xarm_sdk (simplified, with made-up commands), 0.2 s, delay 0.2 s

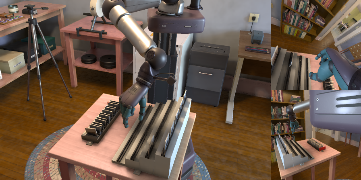R 670 -163 155, 2 0 -100, 68 -73 2, 33, tips 15 14 124, 15 80 126, 6 44 74, -10 40 66, -21 39 60. Base. Camera 1408 -150 720, -86 -1 -51, -2 100 2
arm.set_servo_cartesian([669.6, -163.5, 155.0, 179.1, -0.9, 42.8])
arm.set_gripper_position(296)
arm.move_thumb(15.1, 13.6, 124.3)
arm.move_index(15.1, 80.3, 125.5)
arm.move_middle(6.4, 43.6, 74.4)
arm.move_ring(-9.6, 39.9, 66.3)
arm.move_little(-21.3, 39.3, 59.7)
base.move(0.0, 0.0, 0.0)

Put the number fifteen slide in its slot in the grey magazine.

arm.set_servo_cartesian([724.2, -104.6, 153.6, 180.0, -0.2, 68.3])
arm.set_gripper_position(300)
arm.move_thumb(15.0, 13.0, 124.2)
arm.move_index(15.1, 80.5, 125.5)
arm.move_middle(5.6, 43.7, 74.1)
arm.move_ring(-9.7, 39.9, 66.4)
arm.move_little(-21.4, 39.3, 59.8)
